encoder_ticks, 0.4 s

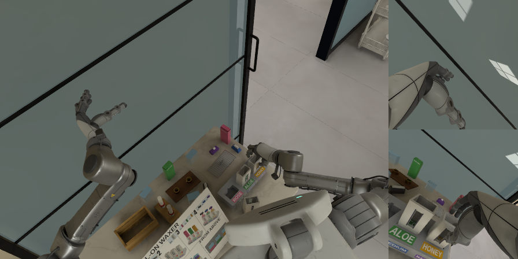R joints 5 52 -44 108 -1 -29 52, 556 -286 125, 27 9 -96, 90 33 29, 49, tips 13 18 134, 26 83 136, 6 83 136, -11 43 71. L joints 46 58 -23 133 17 -71 144, 663 223 729, 71 -70 -9, -70 -71 -1, 104, tips 9 10 133, 25 -112 135, 7 -113 135, -11 -113 131. Torso joints 924. Base. Camera -34 181 1438, 55 -18 -82, -41 -91 -8
2106,2641,1551,3272,2040,1717,2635,49,13,18,134,26,83,136,6,83,136,-11,43,71,2570,2712,1790,3556,2239,1236,3689,104,9,10,133,25,-112,135,7,-113,135,-11,-113,131,924,0,0,2048

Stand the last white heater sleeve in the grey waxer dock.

2166,2752,1481,3330,2140,1786,2584,53,12,16,134,26,86,136,6,86,136,-11,44,71,2570,2712,1790,3556,2239,1237,3689,104,9,10,133,25,-112,135,7,-113,135,-11,-113,131,924,0,0,2048
